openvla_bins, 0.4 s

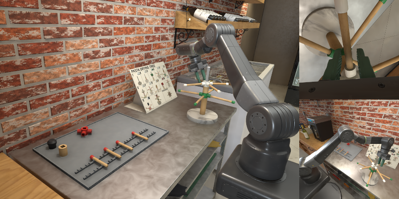R 326 -120 1352, 33 92 22, 93 -36 11, 26. Base. Camera 577, 5 -94 -35

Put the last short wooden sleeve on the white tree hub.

116 107 121 129 129 129 59 128 128 128
